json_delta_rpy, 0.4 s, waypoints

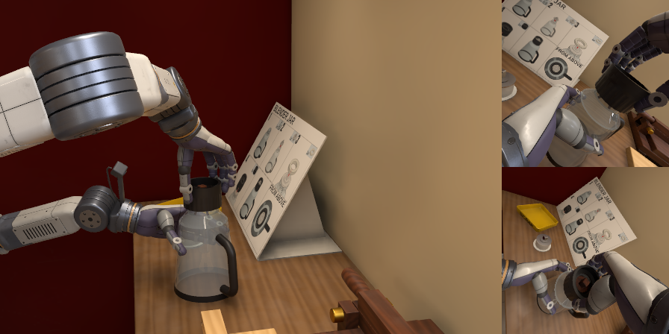R 602 -216 199, 0 0 -100, 97 25 0, 63, tips 15 9 124, 21 87 125, 4 87 125, -13 81 122, -27 82 109. L 605 -211 97, 14 -93 -34, -99 -15 0, 96, tips 15 12 123, 21 -100 126, 4 -100 126, -13 -101 122, -28 -105 101. Base. Camera 12 -1028 541, 63 72 -29, 75 -66 -2

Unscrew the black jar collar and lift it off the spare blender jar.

{"right": {"position": {"x": 1.3, "y": 1.5, "z": 0.0}, "rotation": {"roll": 0.2, "pitch": 0.0, "yaw": 38.2}, "grip": 0.50, "thumb": {"thumb_x": 1.7, "thumb_y": 26.9, "thumb_z": -4.5}, "index": {"index_x": -0.5, "index_y": -16.0, "index_z": -1.0}, "middle": {"middle_x": 0.7, "middle_y": -9.0, "middle_z": -2.0}, "ring": {"ring_x": 0.0, "ring_y": -0.2, "ring_z": 0.0}, "little": {"little_x": 0.0, "little_y": -0.2, "little_z": 0.0}}, "left": {"position": {"x": -0.4, "y": -0.6, "z": -1.1}, "rotation": {"roll": 0.0, "pitch": 0.2, "yaw": 0.0}, "grip": 0.86, "thumb": {"thumb_x": -0.5, "thumb_y": -39.6, "thumb_z": 3.0}, "index": {"index_x": -0.4, "index_y": 21.4, "index_z": 3.6}, "middle": {"middle_x": 0.1, "middle_y": 15.1, "middle_z": 0.0}, "ring": {"ring_x": 0.2, "ring_y": 9.1, "ring_z": 1.1}, "little": {"little_x": 0.1, "little_y": 0.0, "little_z": 0.0}}, "base": {"forward": -0.1, "left": -0.1, "turn_left": 0.0}}
